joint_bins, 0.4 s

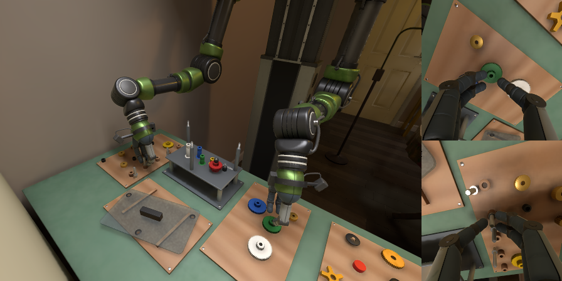R joints 8 13 78 40 -91 90, 548 -214 30, -1 0 -100, -12 -99 0, 13, tips 0 -15 145, 12 15 146, -12 14 146. L joints -4 -6 103 -23 -65 -143, 485 230 48, -1 0 -100, 87 49 -1, 18, tips 0 18 145, 12 -16 146, -12 -16 146. Torso joints 728. Base. Camera 853 271 459, -69 -49 -53, -61 79 6

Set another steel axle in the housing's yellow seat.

128 128 128 128 128 128 0 128 133 128 128 122 128 128 122 128 128 128 128 128 128 128 36 128 128 128 128 128 128 128 128 128 128 128 128 128
